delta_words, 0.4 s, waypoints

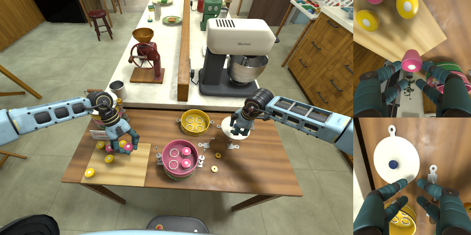R 274 583 382, 1 99 17, -7 17 -98, 15, tips 19 -16 131, 19 16 131, -19 16 131, -19 -16 131. L -191 565 273, 29 90 -33, 74 0 67, 32, tips 19 23 131, 19 -25 131, -19 -15 129, -19 15 129. Base. Head 4 53. Camera 683, 0 80 60, 100 0 0

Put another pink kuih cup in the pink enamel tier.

R right 0t500500500i500501500m500500500r500500500 L right 133 up 60 away 15 tipaway 0 close 15t500494498i500511497m500500500r500500500 E500500
